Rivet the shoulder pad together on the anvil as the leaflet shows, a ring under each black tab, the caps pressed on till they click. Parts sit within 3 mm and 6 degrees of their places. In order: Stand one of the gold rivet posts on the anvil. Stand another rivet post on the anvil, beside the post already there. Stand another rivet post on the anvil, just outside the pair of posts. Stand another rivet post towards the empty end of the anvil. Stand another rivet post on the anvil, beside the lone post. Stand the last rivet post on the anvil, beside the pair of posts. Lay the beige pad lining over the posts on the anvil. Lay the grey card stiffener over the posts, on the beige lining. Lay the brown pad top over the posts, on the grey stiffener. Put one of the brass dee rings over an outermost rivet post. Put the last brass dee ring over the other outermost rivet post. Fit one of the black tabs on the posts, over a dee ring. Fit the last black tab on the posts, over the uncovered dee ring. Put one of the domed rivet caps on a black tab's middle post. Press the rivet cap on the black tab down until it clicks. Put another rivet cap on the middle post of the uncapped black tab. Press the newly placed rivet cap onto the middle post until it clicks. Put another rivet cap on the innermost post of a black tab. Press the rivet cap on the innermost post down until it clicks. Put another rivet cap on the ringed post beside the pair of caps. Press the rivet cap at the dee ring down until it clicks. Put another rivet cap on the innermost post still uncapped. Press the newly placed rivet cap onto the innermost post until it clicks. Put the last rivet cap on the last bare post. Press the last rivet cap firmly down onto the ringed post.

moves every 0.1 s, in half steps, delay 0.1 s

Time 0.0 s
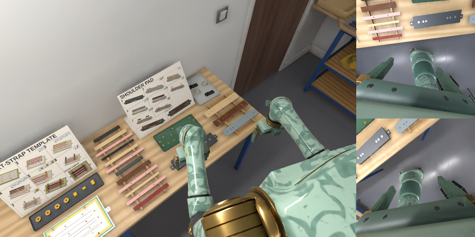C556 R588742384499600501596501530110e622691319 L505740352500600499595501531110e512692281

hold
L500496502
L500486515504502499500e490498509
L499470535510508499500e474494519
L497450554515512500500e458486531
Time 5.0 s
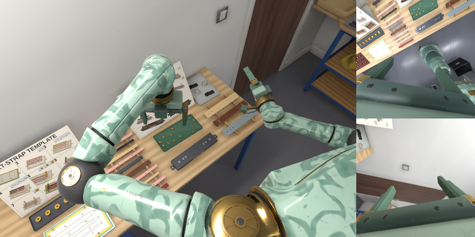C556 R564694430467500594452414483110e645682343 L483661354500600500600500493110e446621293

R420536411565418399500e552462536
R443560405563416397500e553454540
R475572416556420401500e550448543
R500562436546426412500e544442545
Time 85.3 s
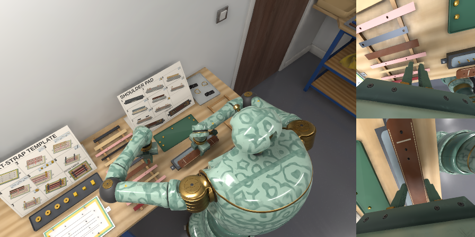C556 R518807397501600501561500421045e579744435 L452797380503598483599500513014e430730322

hold
hold
hold
R490500519498500500500
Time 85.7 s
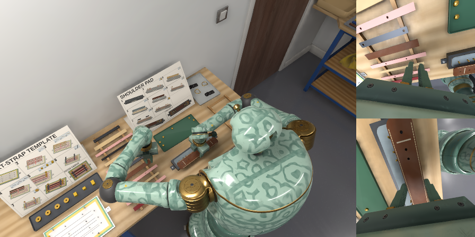C556 R518809397500600501561500421045e579746434 L452797380503598483599500513014e430730322

R480502536
R479506532
R486506518
R494506508
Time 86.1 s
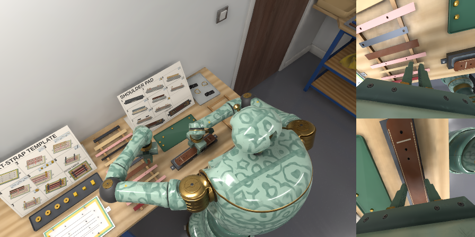C556 R514810402500600499561499421045e579745434 L452797380503598483599500513014e430730322

R499506502
R500508500
R502508500
R502508500
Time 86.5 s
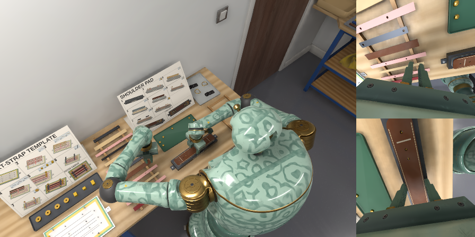C556 R513812403500600500561500421045e579746434 L452797380503598483599500513014e430730322

R502508500
R500506500
hold
hold
R502500500500500500517
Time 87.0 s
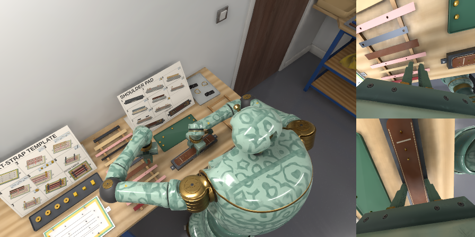C556 R514813403500600500561500421045e579747434 L452797380503598483599500513014e430730322

hold
hold
R500500498
R500490498
